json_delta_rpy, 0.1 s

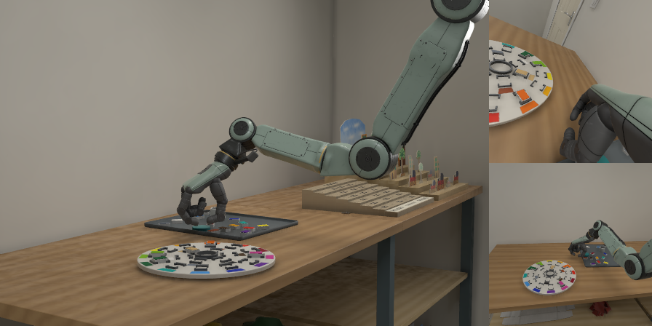R 650 211 38, -6 5 -100, 61 79 1, 8, tips 22 37 128, 24 76 130, 8 53 89, -13 48 80. Base. Camera -443 1566 364, 58 -81 -10, -82 -58 0

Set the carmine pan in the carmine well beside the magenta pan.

{"arm": {"position": {"x": 11.7, "y": -19.6, "z": -1.0}, "rotation": {"roll": 0.2, "pitch": 0.4, "yaw": -2.9}}}
